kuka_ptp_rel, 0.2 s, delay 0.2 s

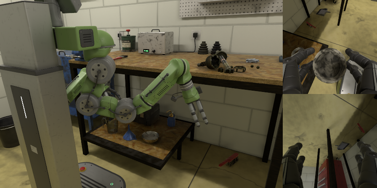R joints 57 -25 86 74 124 143 42, 322 -566 536, 23 -35 -91, 90 42 7, 126, tips 18 -74 147, 18 74 147, -18 74 147, -18 -74 147. L joints -10 -50 68 106 78 -118 83, 368 -10 479, 24 -67 -71, -94 -33 0, 72, tips 18 44 147, 18 -44 147, -18 -44 146, -18 44 147. Torso joints 386. Camera -532 -799 942, 79 52 -33, 54 -84 -3

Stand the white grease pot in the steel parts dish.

R: PTP_REL {A1 -0.10, A2 0.07, A3 -0.09, A4 0.09, A5 -0.18, A6 0.16, A7 -0.05}
L: PTP_REL {A1 -0.06, A2 0.05, A3 0.07, A4 -0.03, A5 0.01, A6 -0.06, A7 0.12}
L: GRIP(72.3)
SET_torso({t1 -17.4})
